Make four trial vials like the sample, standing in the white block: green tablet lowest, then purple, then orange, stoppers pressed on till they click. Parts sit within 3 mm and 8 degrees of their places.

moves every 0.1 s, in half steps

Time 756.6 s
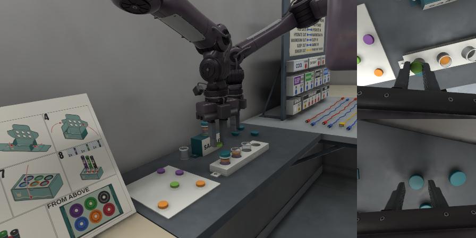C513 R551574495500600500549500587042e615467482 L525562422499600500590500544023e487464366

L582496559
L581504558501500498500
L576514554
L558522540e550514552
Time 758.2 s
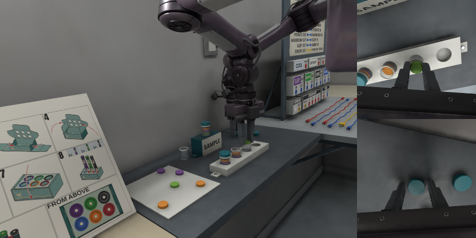C513 R551578495500600500549500587042e614471482 L548569439500600500590500544023e504471387

R502498496
R502498496502500501479 L499498497500500500508
hold
hold
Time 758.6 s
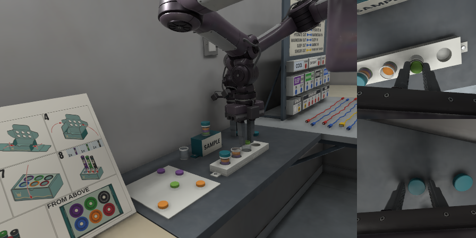C513 R551579495500600500549500587042e614471482 L548569439500600500590500544023e504471387

hold
hold
L502500496
R501494494 L498496495
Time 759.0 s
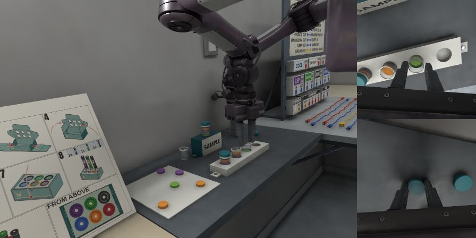C513 R551579495500600500549500587030e614471482 L548569439500600500590500544031e504471387

R496480476 L484484492
R491466455 L464472487
R487464428 L437476478
R484466407e488488496 L418488472
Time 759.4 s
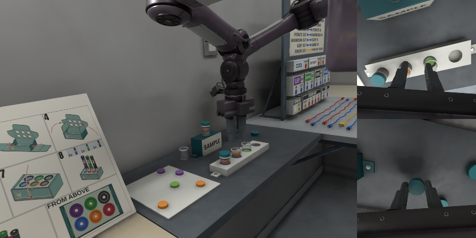C513 R549573486500600501549500587030e615468482 L540565437500600500590500544031e499468382

R481472399498500499500e479492494 L412496470
R479476398e469498491 L410500471
R482480397e463500488 L411504471
R482478397e456502485 L413506472
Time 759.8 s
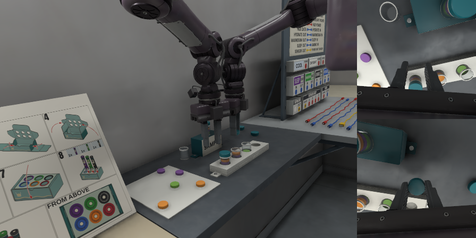C513 R544567461500600500549500587030e609467481 L517565430500600500590500544031e489465370

R483482395e455506482 L412510470
R482486397e445502477 L412510470
R482490397e443506471 L411512471
R482492402e445510471 L413514472
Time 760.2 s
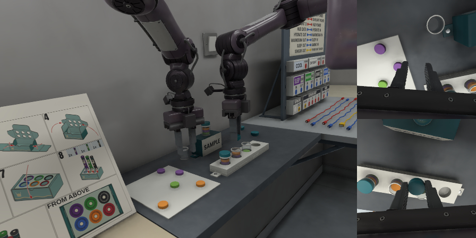C513 R539564438500600500549500587030e598468476 L497567424500600500590500544031e484464361

R486502421 L414516475
R494510445 L419522473e491510482
R497504474 L437520482e500502491
L462522487
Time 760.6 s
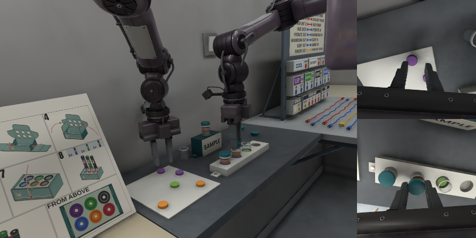C513 R537566428500600500549500587030e590469471 L481573420501600500590499544031e482466355

L483512494
R504500500
hold
L503498499
hold
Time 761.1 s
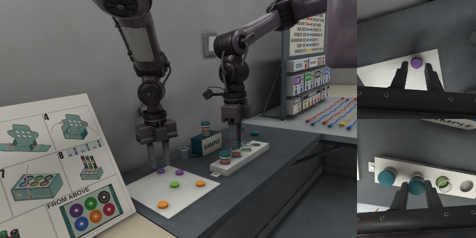C513 R537566428500600500549500587030e590469471 L479574419500600500590500544031e482466355

hold
R502500501 L504498500
R504500502
R504500502 L504498500
hold
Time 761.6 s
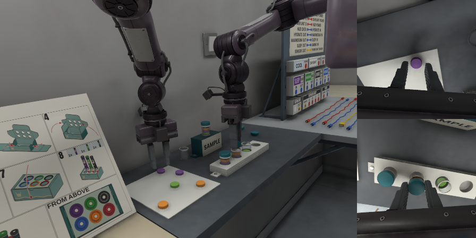C513 R537566428500600500549500587030e590469471 L479574419500600500590500544031e482467355

hold
hold
R503506499
R503514499
R503516499
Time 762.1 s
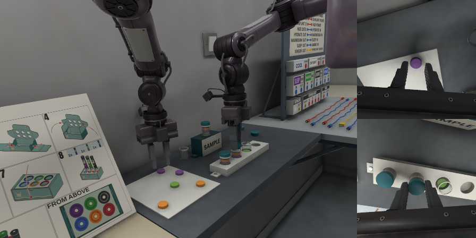C513 R537568428500600500549500587030e590470471 L480574419500600500590500544031e482467355

R503514499
R503516499
R503524499
R504524500
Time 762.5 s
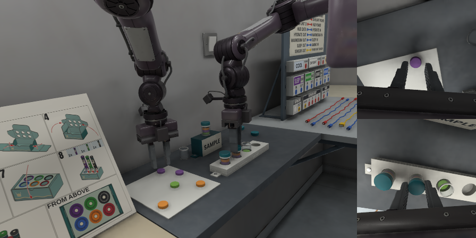C513 R537569428500600500549500587030e590471471 L480574419500600500590500544031e482466355

hold
hold
hold
L500512500
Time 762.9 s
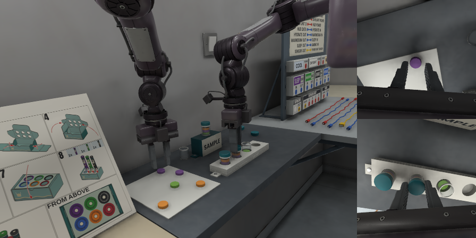C513 R537569428500600500549500587030e590471471 L480574419500600500590500544031e482467355

R504520500 L500524500
R504510500 L500522500
R504500500 L500510500
R504498500 L501502498
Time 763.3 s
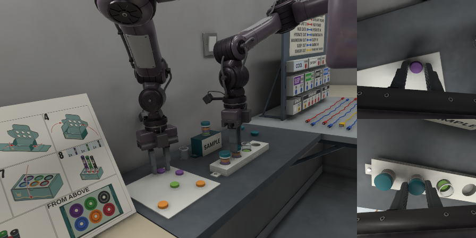C513 R537569428500600500549500587030e590471471 L479578420500600500590500544031e483469356

hold
hold
R505498498502500501512 L503498499500500500489
L503498499
